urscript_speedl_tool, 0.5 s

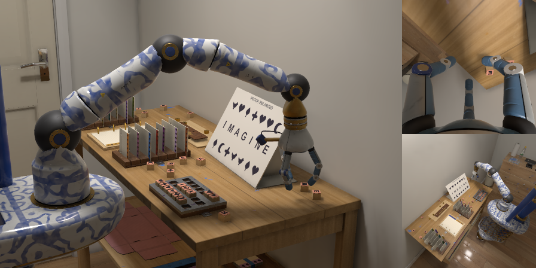R 253 602 1457, 7 100 0, 64 -4 77, 56, tips 0 -36 147, 31 18 147, -31 18 147. Base. Camera 679, 0 31 95, 100 0 0

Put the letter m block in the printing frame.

speedl(in_tool([0.062, 0.191, 0.060, -0.05, -0.01, -1.06]), a=5)
rq_move(154)
set_thumb([0.000, 0.000, 0.000])
set_index([0.000, 0.000, 0.000])
set_middle([0.000, 0.000, 0.000])
set_base([0.000, 0.000, 0.000])
